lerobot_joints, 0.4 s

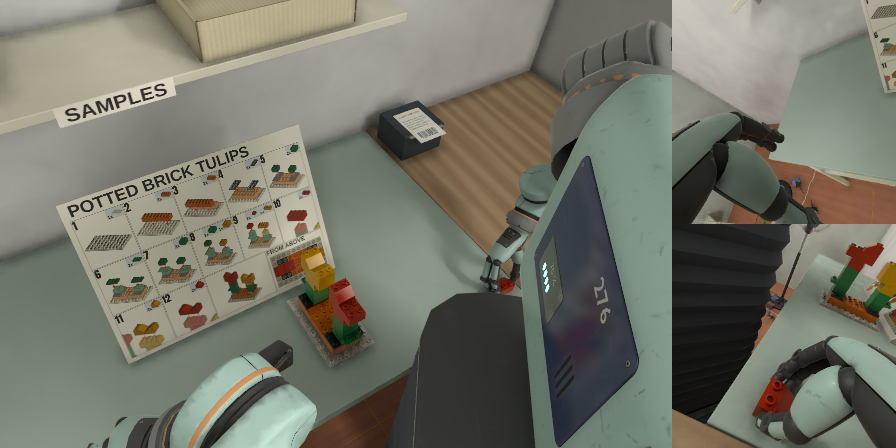R joints -48 38 2 76 130 -69 -81, -43 -401 776, -22 32 -92, 83 56 0, 26, tips 13 19 104, 20 58 105, 5 58 105. L joints 71 57 -75 134 76 -105 128, 385 122 1112, 0 0 -100, -100 0 0, 81, tips 13 10 103, 18 -89 104, 3 -90 105. Torso joints 408. Base. Camera 226 253 1630, 7 -66 -75, -99 -16 4
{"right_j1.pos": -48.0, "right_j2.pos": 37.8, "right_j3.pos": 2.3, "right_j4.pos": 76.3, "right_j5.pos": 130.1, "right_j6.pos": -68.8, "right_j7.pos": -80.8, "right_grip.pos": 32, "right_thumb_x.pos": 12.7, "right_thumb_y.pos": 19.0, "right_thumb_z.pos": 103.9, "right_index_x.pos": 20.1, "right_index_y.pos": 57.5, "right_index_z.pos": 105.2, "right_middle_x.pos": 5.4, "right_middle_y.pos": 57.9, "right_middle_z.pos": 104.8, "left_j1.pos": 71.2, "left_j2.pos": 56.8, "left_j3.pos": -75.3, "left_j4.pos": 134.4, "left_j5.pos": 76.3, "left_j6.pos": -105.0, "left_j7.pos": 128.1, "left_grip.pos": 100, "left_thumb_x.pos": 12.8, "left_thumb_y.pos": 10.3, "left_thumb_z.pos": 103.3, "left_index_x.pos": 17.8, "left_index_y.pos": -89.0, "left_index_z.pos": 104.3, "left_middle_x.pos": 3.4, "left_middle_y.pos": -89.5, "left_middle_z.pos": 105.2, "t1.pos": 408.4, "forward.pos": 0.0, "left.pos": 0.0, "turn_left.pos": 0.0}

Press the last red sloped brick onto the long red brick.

{"right_j1.pos": -56.7, "right_j2.pos": 42.7, "right_j3.pos": 4.8, "right_j4.pos": 92.8, "right_j5.pos": 128.7, "right_j6.pos": -64.8, "right_j7.pos": -72.8, "right_grip.pos": 14, "right_thumb_x.pos": 15.7, "right_thumb_y.pos": 45.0, "right_thumb_z.pos": 94.9, "right_index_x.pos": 18.1, "right_index_y.pos": 43.5, "right_index_z.pos": 101.2, "right_middle_x.pos": 4.4, "right_middle_y.pos": 44.9, "right_middle_z.pos": 99.8, "left_j1.pos": 71.2, "left_j2.pos": 56.8, "left_j3.pos": -75.3, "left_j4.pos": 134.4, "left_j5.pos": 76.3, "left_j6.pos": -104.9, "left_j7.pos": 128.1, "left_grip.pos": 100, "left_thumb_x.pos": 12.8, "left_thumb_y.pos": 10.3, "left_thumb_z.pos": 103.3, "left_index_x.pos": 17.8, "left_index_y.pos": -89.0, "left_index_z.pos": 104.3, "left_middle_x.pos": 3.4, "left_middle_y.pos": -89.5, "left_middle_z.pos": 105.2, "t1.pos": 408.5, "forward.pos": 0.0, "left.pos": 0.0, "turn_left.pos": 0.0}
